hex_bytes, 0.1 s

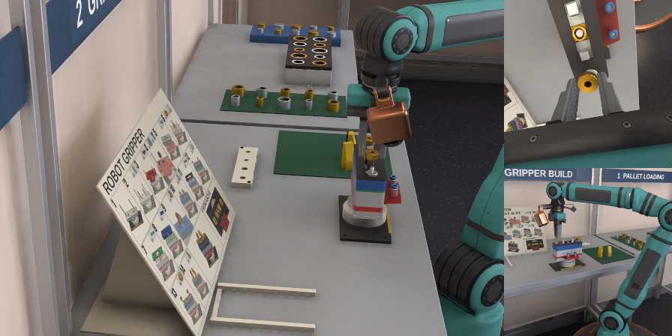R 244 618 1375, -1 100 1, 99 1 -11, 27. Camera 798, 1 43 90, 100 -3 0

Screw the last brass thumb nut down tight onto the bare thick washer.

7F97FC8047FA7F77EFFDF
